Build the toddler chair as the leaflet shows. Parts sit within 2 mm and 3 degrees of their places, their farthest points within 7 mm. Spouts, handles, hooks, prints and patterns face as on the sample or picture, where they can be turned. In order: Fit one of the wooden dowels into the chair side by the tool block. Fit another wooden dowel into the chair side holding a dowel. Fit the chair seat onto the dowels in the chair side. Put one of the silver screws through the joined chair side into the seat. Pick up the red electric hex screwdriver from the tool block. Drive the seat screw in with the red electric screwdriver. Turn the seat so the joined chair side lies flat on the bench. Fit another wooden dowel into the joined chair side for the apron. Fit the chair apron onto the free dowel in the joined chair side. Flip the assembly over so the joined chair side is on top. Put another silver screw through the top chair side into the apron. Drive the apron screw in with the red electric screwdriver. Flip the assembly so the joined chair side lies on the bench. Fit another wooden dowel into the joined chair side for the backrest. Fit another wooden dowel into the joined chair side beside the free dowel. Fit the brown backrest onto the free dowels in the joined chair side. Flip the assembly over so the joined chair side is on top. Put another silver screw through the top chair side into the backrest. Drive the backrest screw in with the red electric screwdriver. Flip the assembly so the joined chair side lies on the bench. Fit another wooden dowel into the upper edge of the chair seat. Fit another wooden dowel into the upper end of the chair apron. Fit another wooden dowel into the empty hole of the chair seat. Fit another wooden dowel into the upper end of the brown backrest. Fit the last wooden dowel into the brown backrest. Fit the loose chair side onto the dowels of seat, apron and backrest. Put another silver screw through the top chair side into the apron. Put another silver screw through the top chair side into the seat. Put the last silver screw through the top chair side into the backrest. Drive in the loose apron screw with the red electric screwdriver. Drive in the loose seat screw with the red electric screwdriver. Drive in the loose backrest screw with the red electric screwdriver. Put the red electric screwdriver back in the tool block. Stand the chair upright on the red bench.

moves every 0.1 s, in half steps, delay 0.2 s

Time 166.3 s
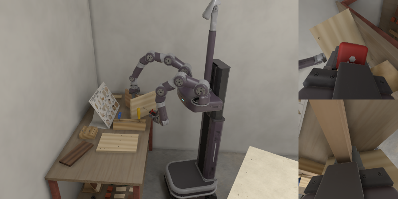C527 R466759748504600495576500565022e505647739 L508765697464523590453579461046e524683646

hold
L498500503
L498500503
L497500505
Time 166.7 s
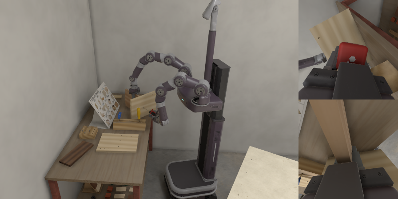C527 R466759748504600495576500565022e505646739 L508765698465523591453579461046e524683646

hold
hold
L497500505
hold
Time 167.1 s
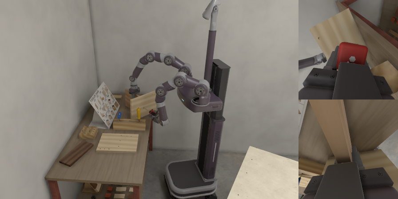C527 R466759748504600495576500565022e505647739 L508765698465523591453579461046e524683646

L497500505
hold
L497500505
L497500505
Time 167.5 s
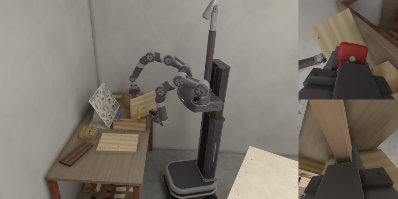C527 R466759748504600495576500565022e505647739 L508765698465523591453579461046e524683646

L497500505
L497500505
L496500507
hold
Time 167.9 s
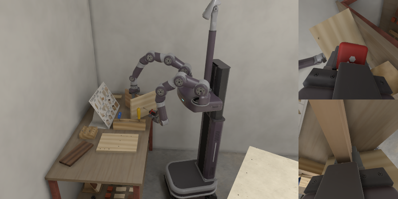C527 R466759748504600495576500565022e505647739 L507765698465523591453579461046e524683646

hold
L496500507
hold
L496500507
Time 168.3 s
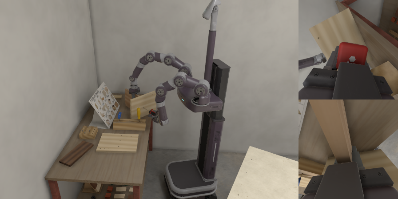C527 R466759749504600495576500565022e505647739 L507765698465523591453579461046e525683647

hold
L496500507
hold
L494500508
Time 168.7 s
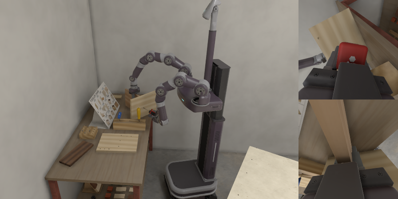C527 R466759749504600495576500565022e505647739 L507765699465523591453580461046e525683647

hold
hold
L493500507
hold
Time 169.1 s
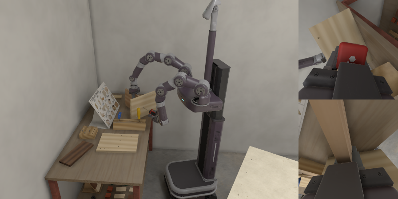C527 R466759749504600495576500565022e505647740 L507765699465523591454580462046e525683647

hold
L492500509
hold
hold
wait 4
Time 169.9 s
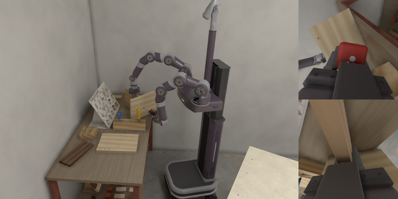C527 R466759749504600495576500565022e505647740 L507765699465523591454580462046e525683647

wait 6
L494498508
hold
hold
hold
hold
L497500505
L499500502
L503498495
L511498488
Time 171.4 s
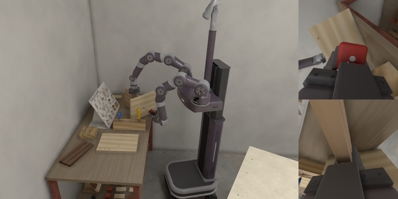C527 R466759749504600495576500565022e505646739 L507765699465524591454580461046e525683647

L521500476
L529500467
L537500459
L544500452
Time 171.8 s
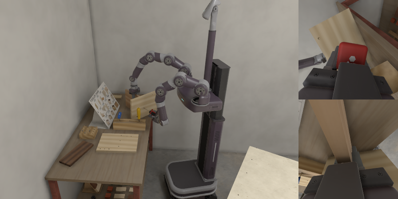C527 R467760748505600494576500565022e505647739 L508765698465524591454580461046e524682645

L525494466
L516496479
L509496489
hold
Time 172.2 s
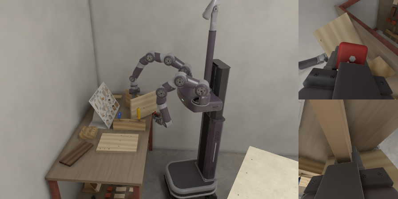C527 R467760748505600494576500565022e504647739 L515765690465526590451577459046e524682639

hold
hold
hold
hold
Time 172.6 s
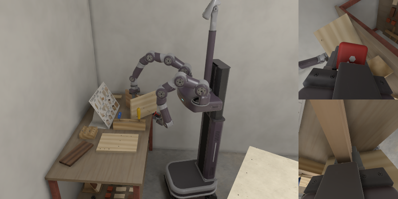C527 R467760748505600494577500564022e505647739 L516765689465526590451577459046e524682638

hold
hold
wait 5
L504486498
L504472498
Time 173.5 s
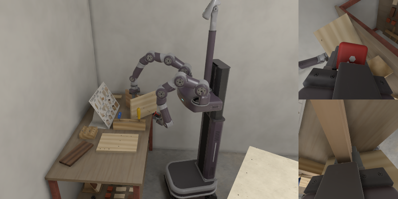C527 R467760748505600495576500564022e505647739 L516765689465526590451577459046e524682638

L501450498
L503430499
L503410499
L503396499
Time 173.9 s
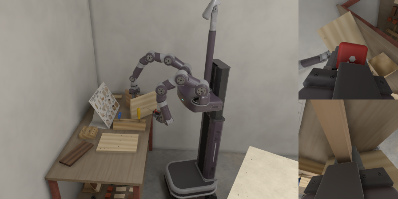C527 R467760748505600495576500564022e505647739 L515758688465526590452577458046e524677638

L503390499
L504390501
Re501500498 L504390501e522394496
L503392499
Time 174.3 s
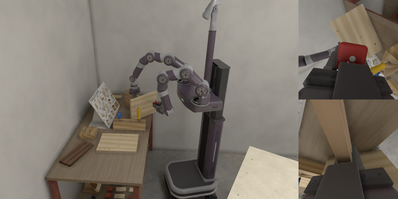C527 R467760748505600495576500564022e505647739 L516736688464527590452577458046e526655638

L503404499
L504420498
L503442499
L503464499
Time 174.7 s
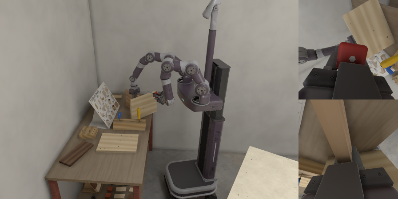C527 R467760748505600495577500564022e505647739 L516714688464526590452577458046e533632636

L503480499
hold
hold
hold
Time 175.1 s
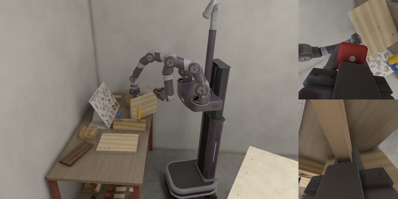C527 R467760748505600495576500564022e505647739 L516708689465526590452577459046e538624636

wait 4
R505494503 B501501500
R507494507 B503503500
R509494508 B504504500
R511494509 B505505500
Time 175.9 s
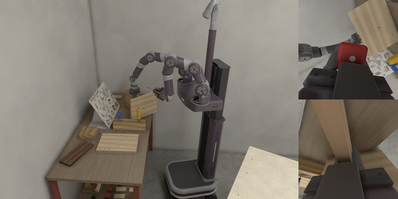C527 R467760748505600495577500564022e505647739 L516708688465526590451577459046e538624635

R513494513 B507507500
R515494517 B508508500
R517494518 B508509500
R520494520 B509509501
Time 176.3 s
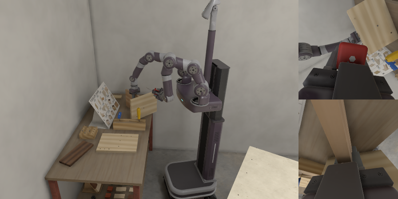C527 R467760748505600495577500564022e504646738 L513708685465526590451577459046e536624633

R521494523 B510510501
R519494525 B510511500
R519494525 B511511500
R522494524 B511511500
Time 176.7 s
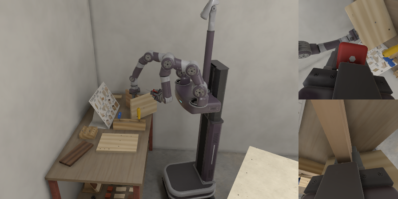C527 R467760748505600495576500565022e502645737 L510708680464526590452577459046e533624628

R522494524 B511512500
R521494526 B511512500
R521494523 B511511500
R519494522 B510510500
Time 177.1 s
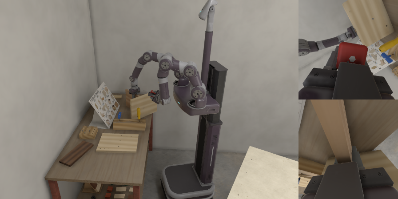C527 R467760748505600495576500565022e500645735 L506708674465526590452577459046e529624622

R519494522 B510510501
R517494521 B509509501
R515494517 B508508500
R513494516 B507507500
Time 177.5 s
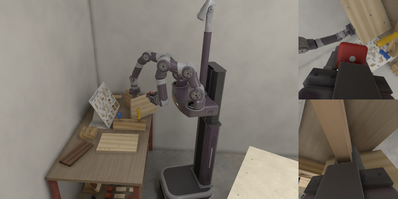C527 R467760748505600495576500565022e499644733 L503708670464526590452577458046e525624617

R513494513 B506507500
R511494509 B505505500
R510494507 B504504500
R507494504
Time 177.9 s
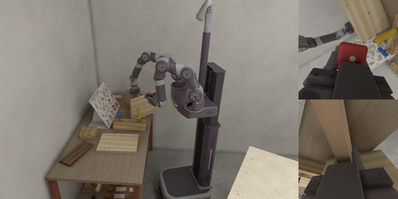C527 R467760748505600495576500565022e497644732 L500708665464526590452577458046e522624613

B501501500
hold
R503494499
hold
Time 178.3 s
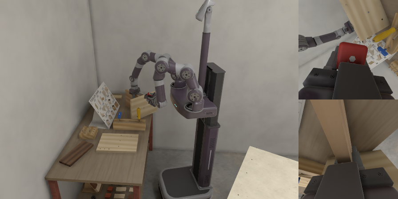C527 R467760748505600495576500565022e497644732 L499708664464526590452577458046e522624611

hold
R501486498
R503486499
hold
hold
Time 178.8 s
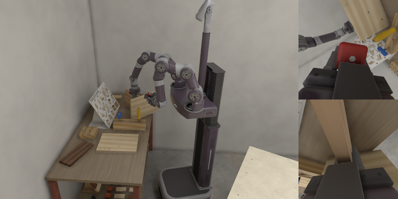C527 R467759748504600495576500565022e497644732 L499708664464526590452577458046e521624611

hold
R505486496
R505480496
R505472496497498498500
R505468496495494497500
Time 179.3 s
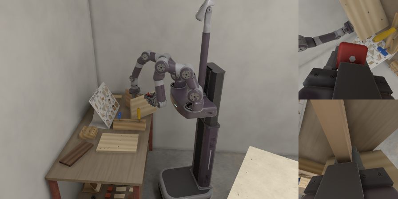C527 R467759748504600496576500565022e497643731 L499708664464526590452577458046e521624611

R505468496496488495500
R507470497498482496500
R508474496502478501500
R509476494504476505500
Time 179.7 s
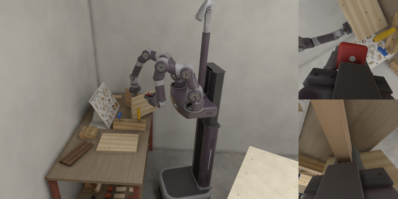C527 R467756748503600496574500567022e498639731 L499708664464526590452577458046e521624611

R509472494506476509500
R509466494508480513500
R509462494512484515500
R509460494512488518500
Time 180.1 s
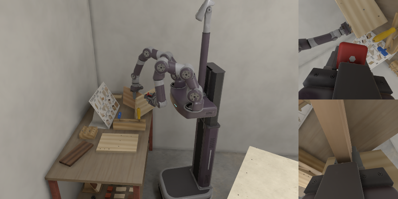C527 R468752748496600502558501581022e501634728 L499708664464526590452577458046e521624611

R507466493511494517500
R505468496508498513500
R505470496507498514500
R507472497509498518500
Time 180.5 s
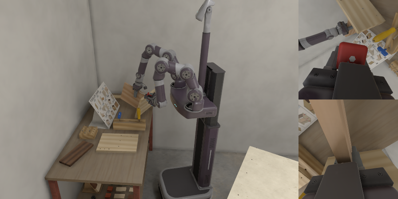C527 R468746747480597511550500587022e506627725 L499708664464526590452577458046e521624611

R509472497509498518500
R509474497510500514500
R508480498508500510500
R511486502509502508500
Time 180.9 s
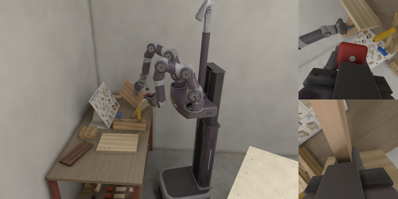C527 R468742746462590520548501587022e510624723 L499708664464526590452577458046e521624611

R507484500509500511500
R504484493507496519500
R504484493511494524500
R508488498514492522500
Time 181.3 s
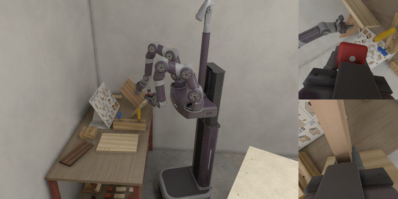C527 R469740747452583528549499587022e511624723 L499708664464526590452577458046e521624611

R507492497513490521500
R507494497512488522500
R508498498512486522500
R508500498511486524500
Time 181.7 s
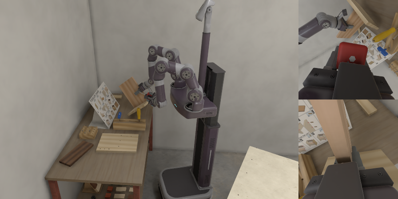C527 R469738746433567531542500591022e512631726 L499708664464526590452577458046e521624611

R508502498509486526500
R507506497509486526500
R507508497508486524500
R506510499508486524500
